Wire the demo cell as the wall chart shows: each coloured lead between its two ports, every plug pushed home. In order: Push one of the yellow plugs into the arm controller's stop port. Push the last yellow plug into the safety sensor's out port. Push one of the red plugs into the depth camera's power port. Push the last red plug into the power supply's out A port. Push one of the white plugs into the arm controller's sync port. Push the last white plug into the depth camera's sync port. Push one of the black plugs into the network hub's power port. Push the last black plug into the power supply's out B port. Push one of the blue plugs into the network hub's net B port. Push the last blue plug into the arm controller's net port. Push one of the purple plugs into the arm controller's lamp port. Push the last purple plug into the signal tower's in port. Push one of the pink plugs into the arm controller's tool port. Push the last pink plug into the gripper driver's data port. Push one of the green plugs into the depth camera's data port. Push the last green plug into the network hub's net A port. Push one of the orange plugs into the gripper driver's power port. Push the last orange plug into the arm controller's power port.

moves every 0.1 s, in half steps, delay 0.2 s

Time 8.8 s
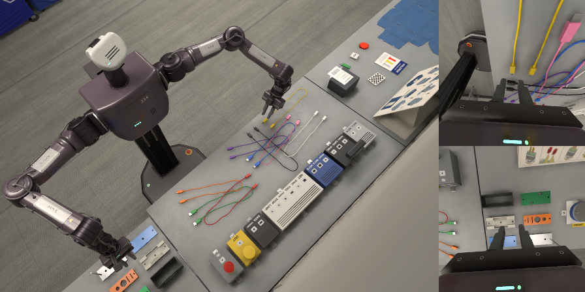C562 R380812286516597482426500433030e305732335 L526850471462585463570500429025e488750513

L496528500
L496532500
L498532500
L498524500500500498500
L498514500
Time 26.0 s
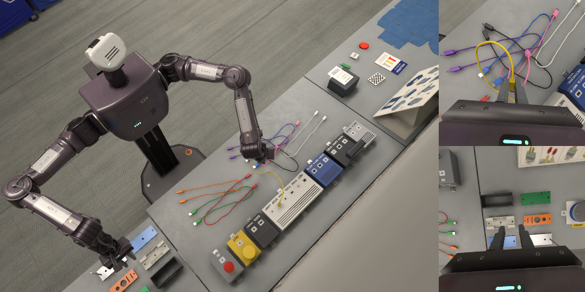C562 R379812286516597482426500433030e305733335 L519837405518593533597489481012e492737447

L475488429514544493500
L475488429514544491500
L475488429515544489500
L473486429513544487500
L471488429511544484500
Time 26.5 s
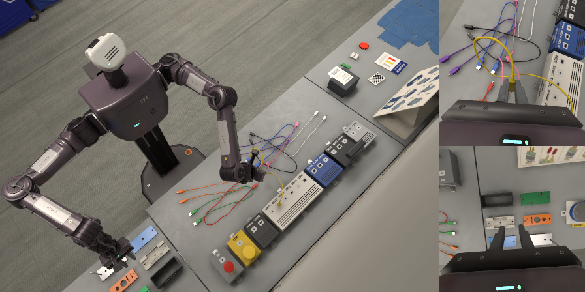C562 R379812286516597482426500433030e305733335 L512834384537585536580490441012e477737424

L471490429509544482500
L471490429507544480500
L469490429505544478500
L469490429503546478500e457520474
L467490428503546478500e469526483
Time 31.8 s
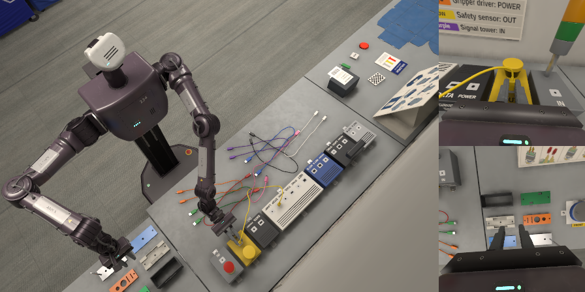C562 R379812286516597482426500433030e305733335 L487846308564531429426500433012e459768413

L500520504e496520506
Le500520508
L500514502
L500508502
Le504508504
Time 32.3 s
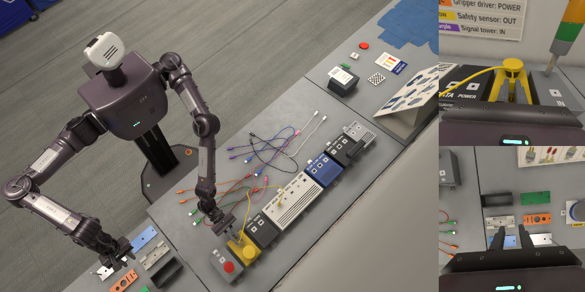C562 R379811286517597482426500433030e305733335 L487846308564529429426500433012e459769413

hold
hold
hold
L500508504502500502515
L500508504502500502514
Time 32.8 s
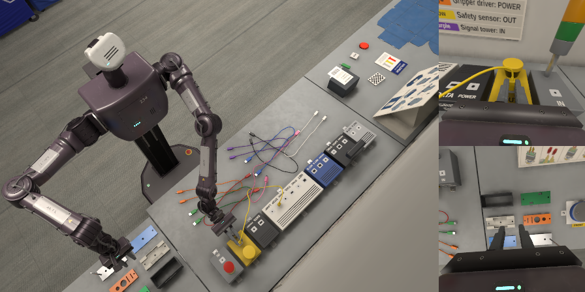C562 R379812286516597482426500433030e305733335 L487846308564531430426500433012e460769414

hold
hold
hold
hold
L496494506500502500500
L487490515502504502500
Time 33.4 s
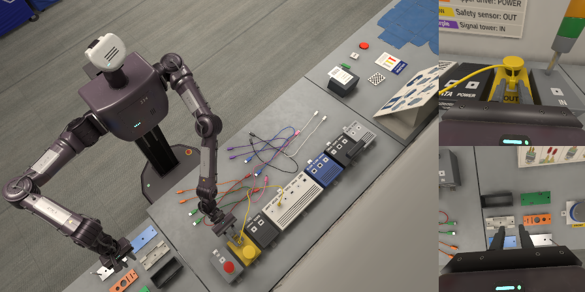C562 R379812285516597482426500433030e305733335 L487848308564532430426500433026e460770414

L479484529504506504500e535480516
L462474548508510506500e557462531
L445464566514516509500
L441458575516520511500
L444460580520522511500
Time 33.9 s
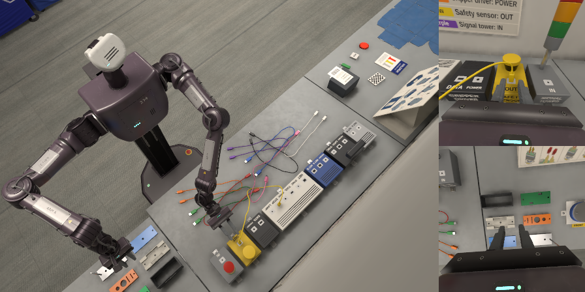C562 R379812285516597482426500433030e305733335 L480843315557538427422500438026e469764418

L463470572524526511500
L485480567528528509500
L507490562532530509500e541454560
L521496559534534508500e543474572
L527498557536536508500e537486572
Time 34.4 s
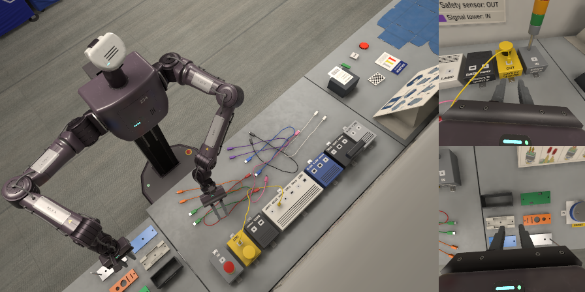C562 R379812286516597482426500433030e305733335 L470835335536558427409504459026e485746432

L527500557536534506500
L525502557534534504500
L526502555534534502500e507480524
L528504553536532500500e503488514
L526506553536532500500e498486500
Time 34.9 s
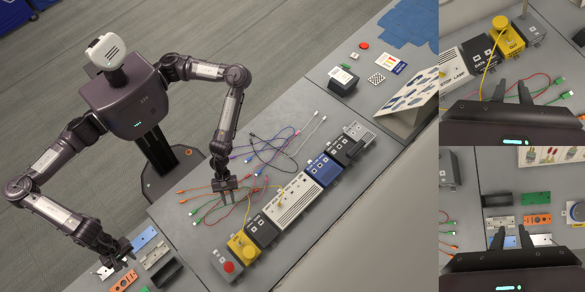C562 R379812286516597482426500433030e305733335 L477835350511581443401508493026e493738449

L526508553534532498500
L526510553534532494500
L524512551535532490500e487492471
L524512551533532487500e487500469
L524516551533530487500e486500465
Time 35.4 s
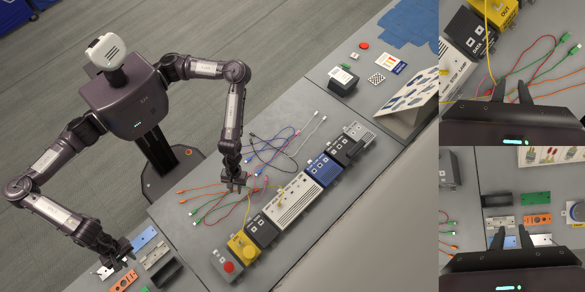C562 R379812286516597482426500433030e305733335 L485838364501596471404509526026e492733450

L524516551533532485500e484504461
L522520551533532483500e484512461
L524522549531532481500e484520461
L524522549531532481500e482516461
L522522549531534481500
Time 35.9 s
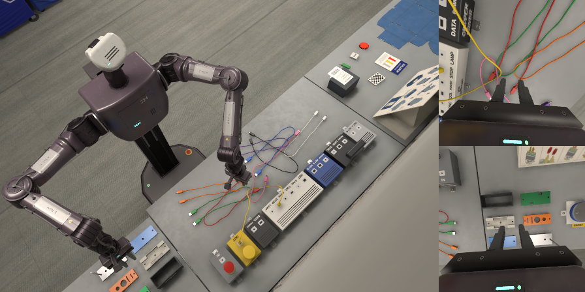C562 R379812286516597482426500433030e304733335 L491843377510599500418508557026e489733442

L520518547529532481500
L520518543527528481500
L517514533519522487500
L509508522512514493500
L503506514506508496500
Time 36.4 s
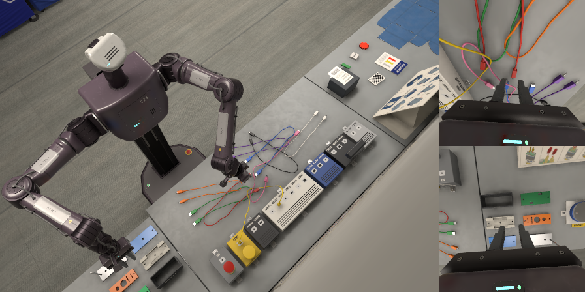C562 R379812286516597482426500433030e304733335 L497848389530593521440502580026e484736432

L500506506502502498500
hold
L500500502
hold
hold
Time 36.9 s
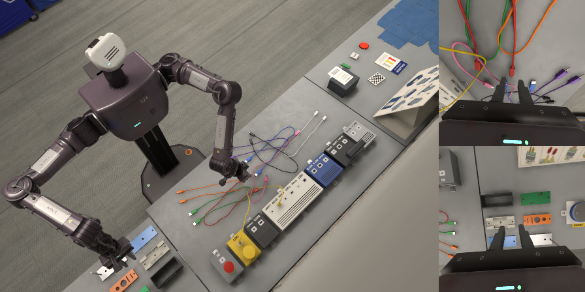C562 R379812286516597482426500433030e305733335 L498850391534591523443500582026e482737430

L500506502
L500514502
L502524504e502528498
L502534504e506542502
L502534502e506544502
Re508498496 L502530504e504540502
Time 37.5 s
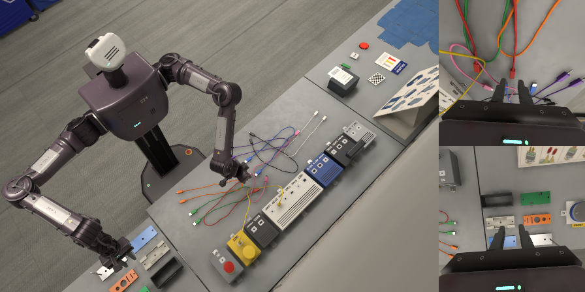C562 R379812286516597482426500433030e305733335 L498853391534591523443500582026e482740430

L500520504e500530498
Re506494498 L498512502
L500504502
hold
hold
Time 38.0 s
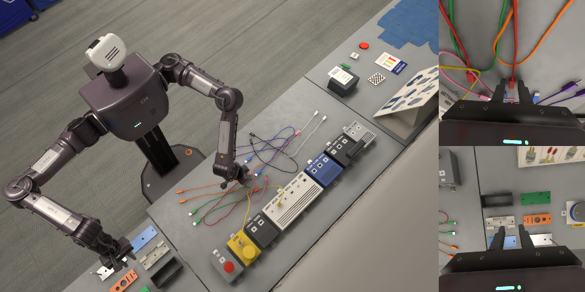C562 R379812286516597482426500433030e304733335 L498860391534591523443500582026e483748430

L500498502498500500474
hold
hold
hold
hold
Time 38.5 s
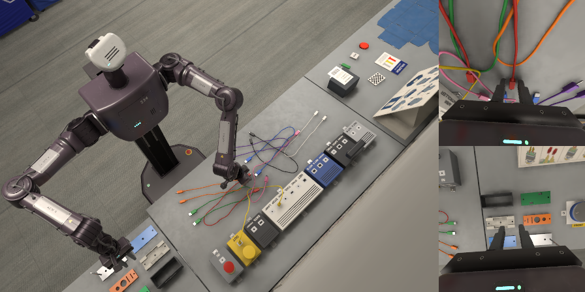C562 R379812286516597482426500433030e305733335 L498860391534591523443500582025e483748430

L500500504
hold
hold
L500480502498498506500
L500456500494498510500
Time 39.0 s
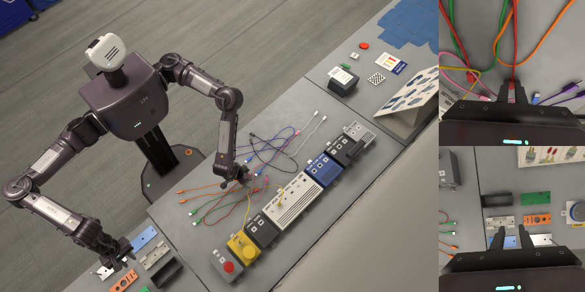C562 R379812286516597482426500433030e305733335 L498861391534591522443501582012e483748430

L498428494489494514500
L497404486487492517500
L495388474487490517500
L492382466485488517500
L492378464485488517500e499442524
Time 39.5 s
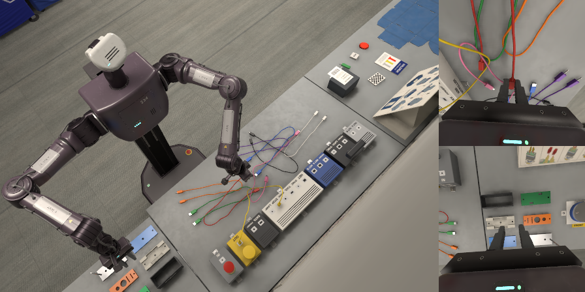C562 R379812286516597482426500433030e305733335 L498846389524596517440501580012e488738439

L492378466485490517500e491434520
L493378468483490517500e485430519
L495378472483490517500e485438523
L497376478481492519500e487448527
L497376482479492519500e485448529
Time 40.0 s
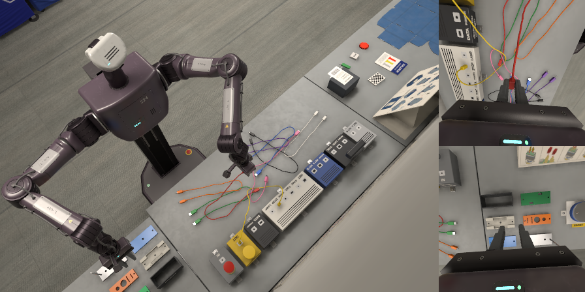C562 R379812286516597482426500433030e305733335 L496812379507600504432502573012e488720448

L499376484479492519500e485454529
L499376488479492519500e481456527
L498374490477492521500e483462527
L500374494477494521500
L502374500475494521500e485472527
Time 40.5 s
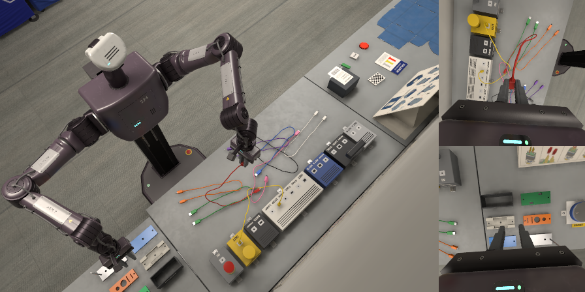C562 R379812286516597482426500433030e305733335 L495778373489598485426502567012e484706458

L502374502473494521500e483472527
L504372506473496521500e485478521
L504372508473496521500e487480515
L504374506473494521500e485480515
L504376506473494521500e483482511
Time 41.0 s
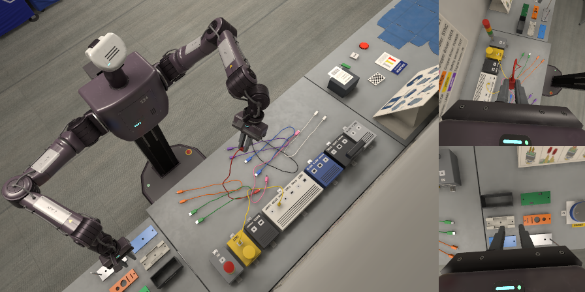C562 R379812286516597482426500433030e305733335 L496742372472588461422503562012e480698467

L504376508473496521500
L504374508471496521500
L504376508471494521500
L504378510473494523500
L504382510473496521500e491494476
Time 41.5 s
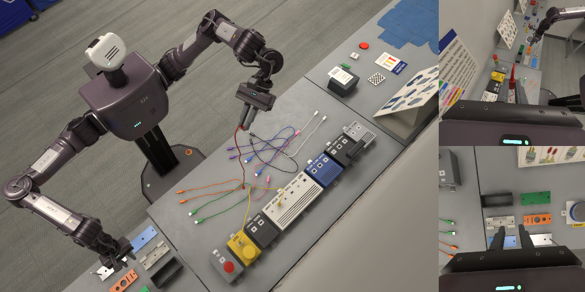C562 R379812286516597482426500433030e305733335 L497707373458567439419502558012e476693471

L504392508475496519500
L502420506481498513500
L502452506488498507500
L500478504
L500494504498500502500
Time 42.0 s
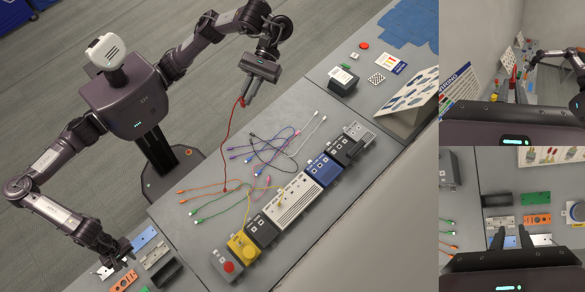C562 R379812286516597482426500433030e305733335 L498678375451544425416500554012e473691468

hold
hold
hold
hold
L498500504
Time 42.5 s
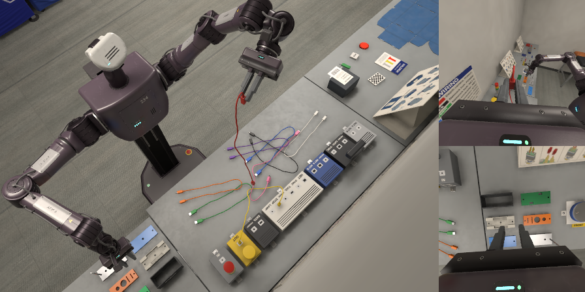C562 R379812286516597482426500433030e305733335 L498675375451541423416500554012e473692468

L496502504
hold
hold
hold
hold
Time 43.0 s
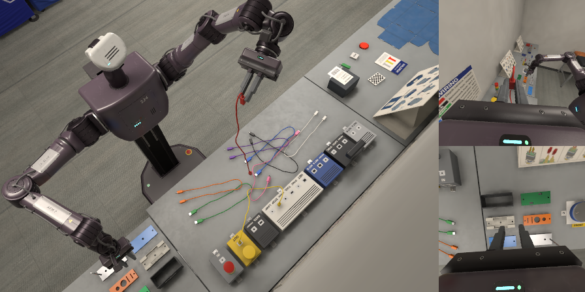C562 R379812286516597482426500433030e305733335 L498675375451541423416500554012e474692468

hold
hold
hold
hold
hold
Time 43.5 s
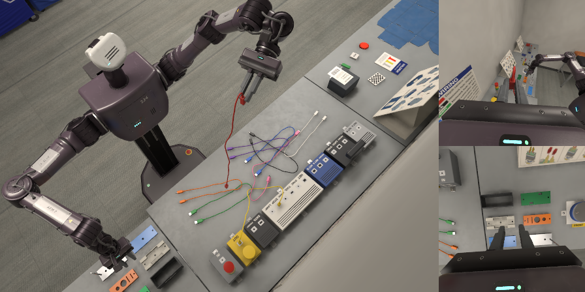C562 R379812286516597482426500433030e305733335 L498675375451541423416500554012e474692468

hold
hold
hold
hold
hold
